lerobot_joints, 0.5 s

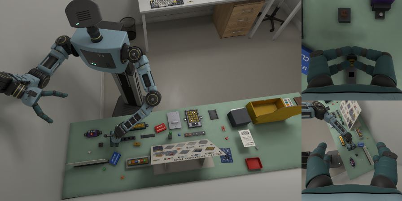R joints 87 9 -28 70 -95 112 -114, 510 -15 1399, 1 65 -76, 100 -7 -4, 112, tips 19 -66 131, 19 66 131, -19 66 131, -19 -66 131. L joints 52 36 -86 77 -99 40 -125, 503 100 840, 17 -46 -87, -94 -35 0, 0, tips 19 6 109, 19 -7 109, -19 -10 108, -19 11 107. Torso joints 831. Base. Camera 703 518 2055, -43 -16 -89, -23 97 -6
{"right_j1.pos": 87.2, "right_j2.pos": 8.8, "right_j3.pos": -27.7, "right_j4.pos": 70.3, "right_j5.pos": -95.0, "right_j6.pos": 111.7, "right_j7.pos": -114.4, "right_grip.pos": 100, "right_thumb_x.pos": 18.6, "right_thumb_y.pos": -65.8, "right_thumb_z.pos": 131.2, "right_index_x.pos": 18.6, "right_index_y.pos": 65.7, "right_index_z.pos": 131.2, "right_middle_x.pos": -18.6, "right_middle_y.pos": 65.7, "right_middle_z.pos": 131.2, "right_ring_x.pos": -18.6, "right_ring_y.pos": -65.7, "right_ring_z.pos": 131.2, "left_j1.pos": 51.8, "left_j2.pos": 36.4, "left_j3.pos": -86.4, "left_j4.pos": 77.2, "left_j5.pos": -99.4, "left_j6.pos": 39.6, "left_j7.pos": -125.1, "left_grip.pos": 0, "left_thumb_x.pos": 18.6, "left_thumb_y.pos": 5.8, "left_thumb_z.pos": 108.6, "left_index_x.pos": 18.6, "left_index_y.pos": -6.8, "left_index_z.pos": 108.7, "left_middle_x.pos": -18.6, "left_middle_y.pos": -9.5, "left_middle_z.pos": 107.8, "left_ring_x.pos": -18.6, "left_ring_y.pos": 11.1, "left_ring_z.pos": 107.4, "t1.pos": 831.0, "forward.pos": 0.0, "left.pos": 0.0, "turn_left.pos": 0.0}

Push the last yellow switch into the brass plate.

{"right_j1.pos": 87.2, "right_j2.pos": 8.8, "right_j3.pos": -27.7, "right_j4.pos": 70.4, "right_j5.pos": -95.0, "right_j6.pos": 111.7, "right_j7.pos": -114.4, "right_grip.pos": 100, "right_thumb_x.pos": 18.6, "right_thumb_y.pos": -65.8, "right_thumb_z.pos": 131.2, "right_index_x.pos": 18.6, "right_index_y.pos": 65.7, "right_index_z.pos": 131.2, "right_middle_x.pos": -18.6, "right_middle_y.pos": 65.7, "right_middle_z.pos": 131.2, "right_ring_x.pos": -18.6, "right_ring_y.pos": -65.7, "right_ring_z.pos": 131.2, "left_j1.pos": 48.9, "left_j2.pos": 56.6, "left_j3.pos": -85.8, "left_j4.pos": 100.5, "left_j5.pos": -99.7, "left_j6.pos": 34.8, "left_j7.pos": -123.7, "left_grip.pos": 0, "left_thumb_x.pos": 18.6, "left_thumb_y.pos": 5.0, "left_thumb_z.pos": 107.9, "left_index_x.pos": 18.6, "left_index_y.pos": -4.7, "left_index_z.pos": 107.0, "left_middle_x.pos": -18.6, "left_middle_y.pos": -9.8, "left_middle_z.pos": 107.0, "left_ring_x.pos": -18.6, "left_ring_y.pos": 11.1, "left_ring_z.pos": 107.2, "t1.pos": 831.0, "forward.pos": 0.0, "left.pos": 0.0, "turn_left.pos": 0.0}
